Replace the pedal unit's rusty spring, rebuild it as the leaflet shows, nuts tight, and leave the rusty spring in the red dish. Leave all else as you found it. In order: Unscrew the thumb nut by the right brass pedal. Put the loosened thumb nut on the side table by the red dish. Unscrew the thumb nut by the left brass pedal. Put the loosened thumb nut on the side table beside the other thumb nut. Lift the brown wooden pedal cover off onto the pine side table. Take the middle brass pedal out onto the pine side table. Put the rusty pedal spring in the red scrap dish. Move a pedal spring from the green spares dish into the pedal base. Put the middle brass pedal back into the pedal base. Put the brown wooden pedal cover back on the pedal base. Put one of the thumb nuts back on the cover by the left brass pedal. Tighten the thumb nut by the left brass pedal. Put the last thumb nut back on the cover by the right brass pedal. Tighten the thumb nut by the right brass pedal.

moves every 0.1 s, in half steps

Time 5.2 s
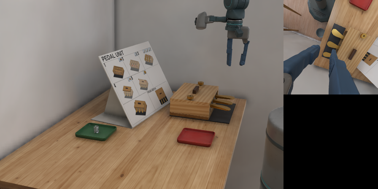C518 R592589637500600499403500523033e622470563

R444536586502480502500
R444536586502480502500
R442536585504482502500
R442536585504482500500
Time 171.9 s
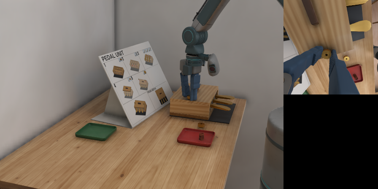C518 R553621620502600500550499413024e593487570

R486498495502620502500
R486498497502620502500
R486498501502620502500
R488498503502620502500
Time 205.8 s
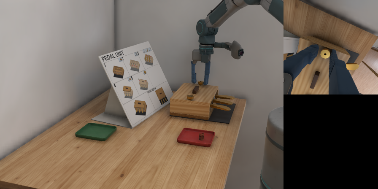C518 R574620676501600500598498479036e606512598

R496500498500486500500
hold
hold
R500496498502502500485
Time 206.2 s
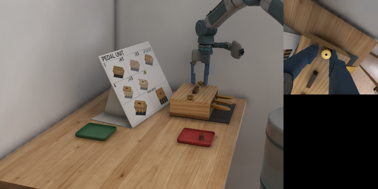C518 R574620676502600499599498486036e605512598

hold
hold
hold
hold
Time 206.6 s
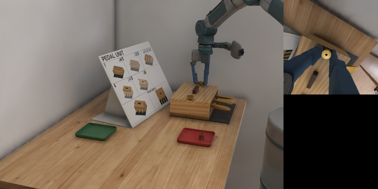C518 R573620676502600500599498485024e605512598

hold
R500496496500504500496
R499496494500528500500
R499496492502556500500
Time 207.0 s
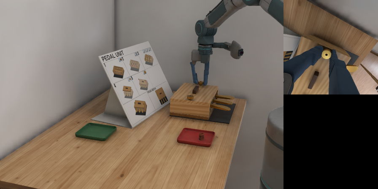C518 R573620676502600500597498477024e605512598

R495496490502586500500
R493498487502606500500
R491498489502616502500
R489498491502620502500
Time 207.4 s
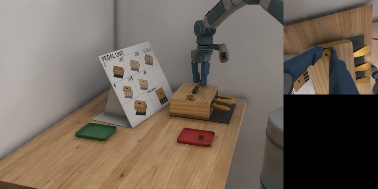C518 R572620674503600500557499418024e604511597

R487498493502620502500
R486498495504620502500
R486498499504620502500
R486498501504618502500
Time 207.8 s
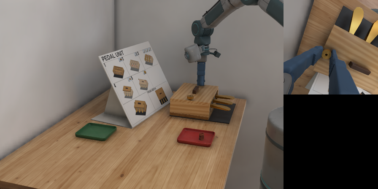C518 R570620673503600500483500401024e603512597

R488498505504618502500
R489498507504620502500
R491498509506620501500
R495498510506616501500
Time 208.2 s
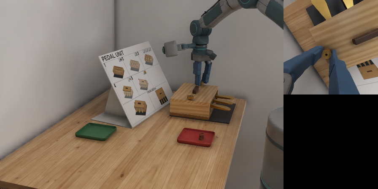C518 R568620675502600499408501461024e602515598

R497498508506596501500
R499498506504572500512
R500498502502540500500
R500498500502514500500
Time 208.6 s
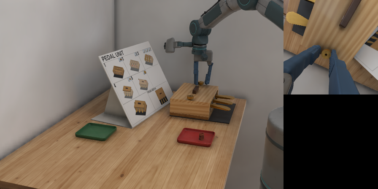C518 R567620677501600499401502515037e602516599

R500496498
hold
R496492496500492500500
R494492495500478500500
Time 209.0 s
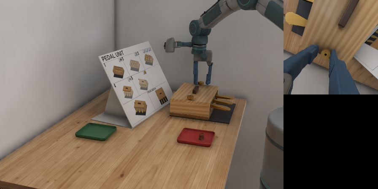C518 R567620677501600500401502514036e602516598

R497492490500440500500
R501496484500404500500
R506496480498386500500
R510496481498384500500
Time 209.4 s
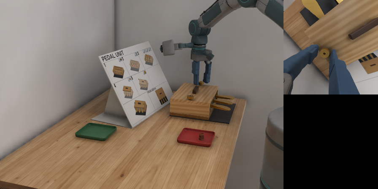C518 R566620675502600500411502455036e602513597

R513496485496384500500
R517496487496384500500
R517496491496384500500
R517496493498384500500
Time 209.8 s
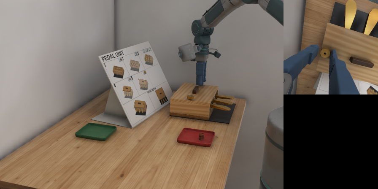C518 R569619673502600500476501403036e603510596

R518498498498384500500
R518496502498386500500
R518496504496386498500
R515496507498384498500
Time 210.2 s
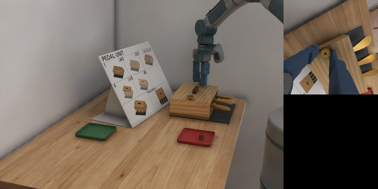C518 R573619673501600500557499418036e605510596

R511498509498384500500
R509498511498390500500
R501500508500424500500
R496500504502462500485
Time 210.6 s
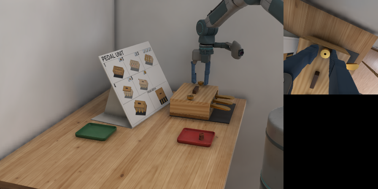C518 R574620676501600499598499479036e606512598

R496500500502486498500
hold
hold
R500498496500506500500
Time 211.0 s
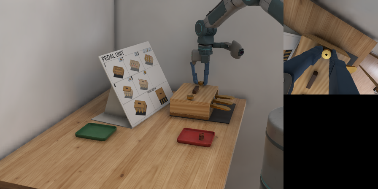C518 R573620676502600500599498485024e605512598

R499498494500528500500
R497498492502556500496
R495498490502586500500
R493498487502608502500
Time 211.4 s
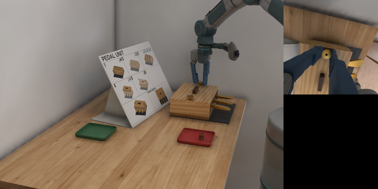C518 R573620675503600500586498450024e605512597

R491498489502618502500
R489498491502620502500
R487498493502620502500
R486498497504620502500
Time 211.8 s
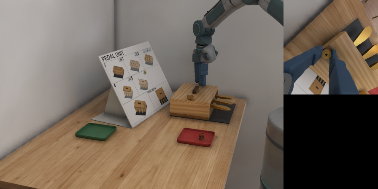C518 R571620674503600499516499401024e603512597

R486498499504620502500
R486498501504620502500
R488498505504620502500
R489498507506618501500
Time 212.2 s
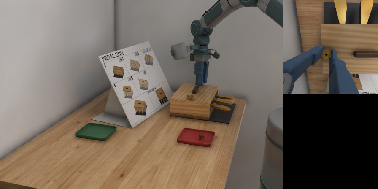C518 R568620674502600498434500425024e602514597

R491498509506618501500
R495498510506616501500
R497498508504598500500
R499498506504572500512
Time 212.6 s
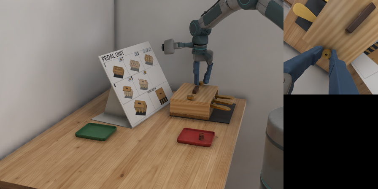C518 R567620676502600499400502497024e602516599

R500498502504540500500
hold
hold
R500494498
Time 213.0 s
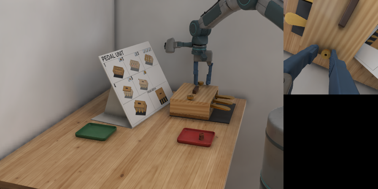C518 R567621677501600500401501515036e602516598

R496492498500492500500
R494492495500478500500
R497494490500440500500
R501494484500404500500
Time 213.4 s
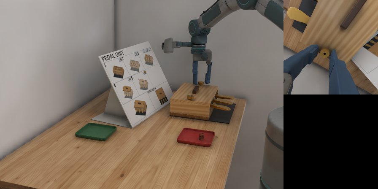C518 R566620676502600500400502494036e601515598

R506496480498388500500
R510496483498384500500
R513496485496384500500
R517496487496384500500
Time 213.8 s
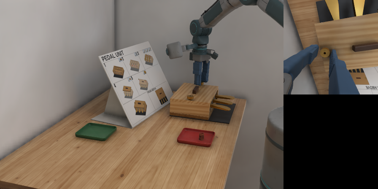C518 R567620674502600501430502429036e602511596

R517498489496384500500
R517496493498384500500
R518496498498384500500
R518496502498384500500
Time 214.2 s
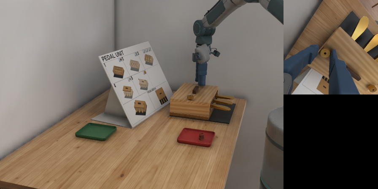C518 R571620673501600500519500402036e604509596

R518498506498384498500
R515498507498384498500
R511496509498386498500
R507496511498392500500
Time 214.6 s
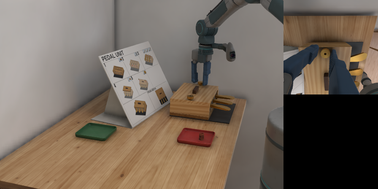C518 R574620675501600500586499450036e606510597

R501500508500424500500
R498502504500460500500
R496500500
hold
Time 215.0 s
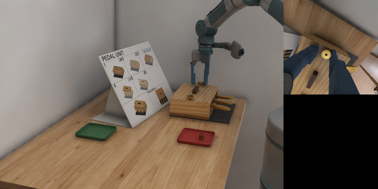C518 R574620676501600499599498485036e605513598

hold
R500498496502500500485
hold
hold
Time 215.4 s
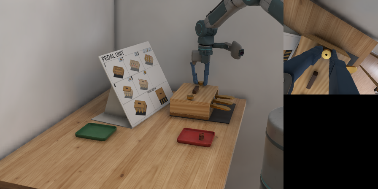C518 R573620676502600500599499485024e605512598

hold
R500496496500514500500
R499496494500540500496
R497496490502572500500
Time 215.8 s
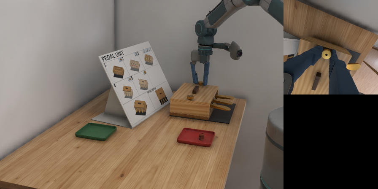C518 R573620676502600500594498466024e605512598

R495496488502600500500
R491496489502614500500
R489496489502618502500
R487496493502620502500
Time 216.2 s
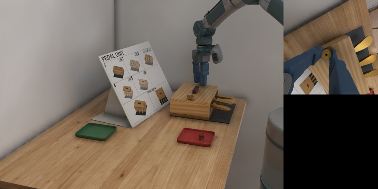C518 R572620674503600500537499407024e604511597

R486496495502620502500
R486496499504618502500
R486496501504618502500
R488498503504620502500
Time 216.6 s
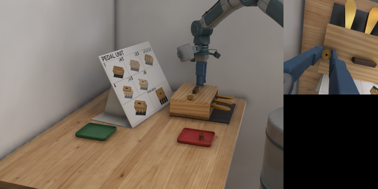C518 R569620674503600499452500412024e603513597

R489498507506620503500
R491498509506620501500
R493498509506620501500
R495498510504608500500
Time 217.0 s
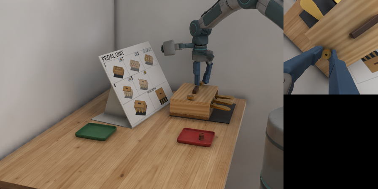C518 R567621676502600499404502471024e602515598

R497498508504586500500
R500496504504556500512
hold
R498496500502504500500
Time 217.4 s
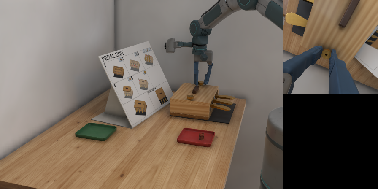C518 R567621677501600499401501515025e602516599

hold
R502498498
hold
R500494496500496500500
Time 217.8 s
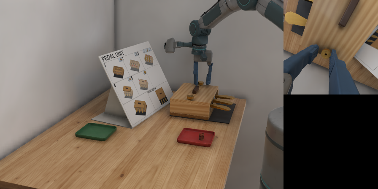C518 R567621677501600500401501515036e602516599

R494492495500488500500
R493492493500466500500
R497494488500434500500
R503496484500412500500
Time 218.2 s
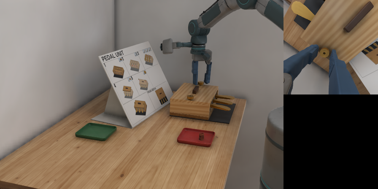C518 R566620676502600500402502480036e601515598

R508496483498404500500
R509496485498402500500
R511496487498402500500
R513498489498404500500
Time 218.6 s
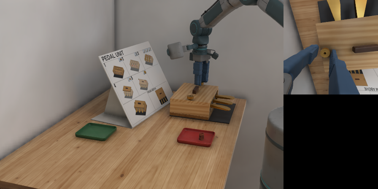C518 R568620673502600501439502420036e602512596

R513498489496404500500
R510496495498422500500
R508500501498452500500
R506502503498478500485
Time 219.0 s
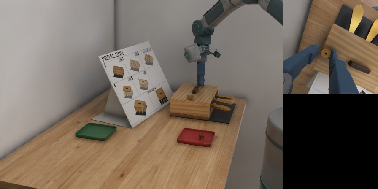C518 R569620673501600500484500401036e603511596

hold
hold
hold
R500496498502520500500
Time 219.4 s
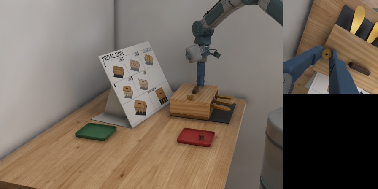C518 R570621674501600500484500401024e603512597

R496496500502556498500
R494496501502590498496
R492496503502610500500
R492496505504618500500
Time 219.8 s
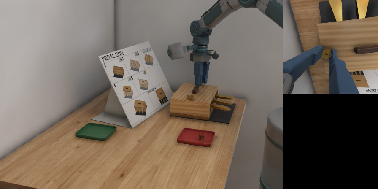C518 R568621674502600499433501426024e602514598

R493496507506620501500
R495496508506614501500
R497496508504602500500
R500496504504574500500
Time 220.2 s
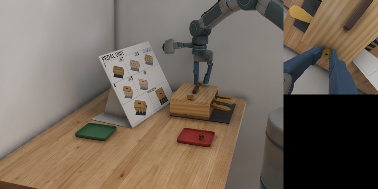C518 R567621677501600499400502507024e602516599

R500496500504536500500
hold
hold
R498496496500498498512
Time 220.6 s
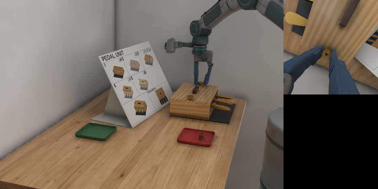C518 R567621677501600500401501516024e602516599

hold
R498496496500500500500
hold
R502496496500498500500
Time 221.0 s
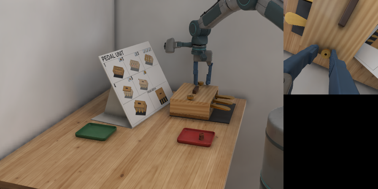C518 R567621677502600500401502515036e602516599

R498494496500492500500
R492490495500478500500
R495492490500440500500
R501494484498402500500
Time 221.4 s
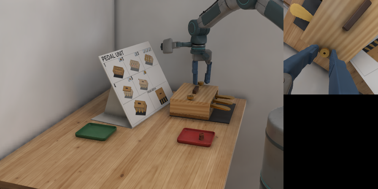C518 R566620676502600500401502485036e601515598

R508496481498382502500
R510496481498380502500
R513496485498380500500
R515498487496380500500
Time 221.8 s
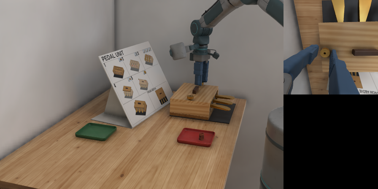C518 R568620673501600501440501420036e602511596

R519496492496380500500
R520496496498380500500
R518496498498380498500
R516498501498388498500
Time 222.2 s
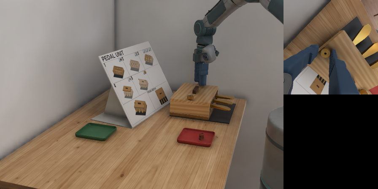C518 R571620673501600501535500406036e604509596

R510500505498422498500
R504502504498460500477
R500500502500486500500
hold
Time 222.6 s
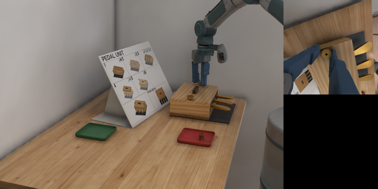C518 R572620674501600500560499420024e605511597

hold
hold
hold
R500496498500504500500
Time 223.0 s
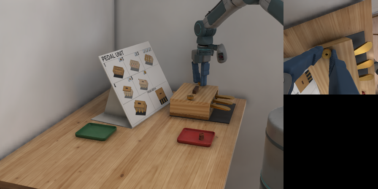C518 R572620674502600500559499419024e605511597

R498496498502526500500
R496496496502552500500
R492496495502582500500
R490496497502602500500
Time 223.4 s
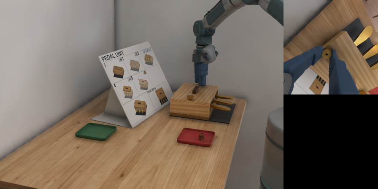C518 R571620674502600499517499401024e604511597

R488498499504612500500
R488498501504610500500
R490496501504592500500
R494496501504574500500
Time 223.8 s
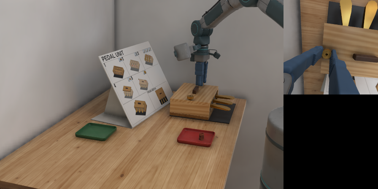C518 R569620674502600498452499412024e603513597

R494496501506562501500
R496496502506558501500
R496496502504556498500
R496496502504556498500
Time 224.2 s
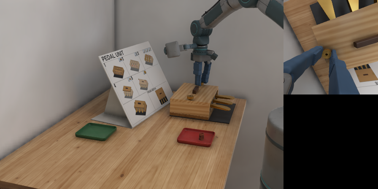C518 R568620675501600499416501445024e602514598

R498496504504556498500
R498496504504554498500
R498496502502534498500
R498496498502514500500
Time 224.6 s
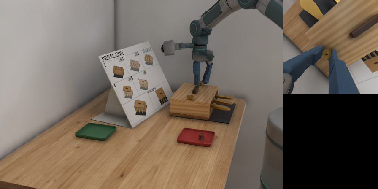C518 R567621676502600499404501471024e602515598

hold
hold
R500496498502502500510
R500496498502502498509
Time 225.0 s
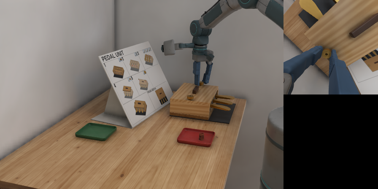C518 R567620676501600500404501473032e602515598

hold
hold
R502494496
R498478496
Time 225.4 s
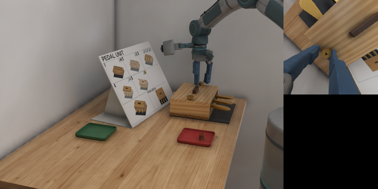C518 R567620676502600500404502473033e602515598

R499460492
R506444474
R518436455
R530432434
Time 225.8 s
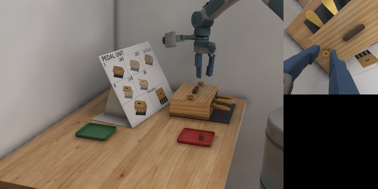C518 R569609670502600501404502473033e604505593

R537436421
R537442417
R535448425498500500500
R527462442
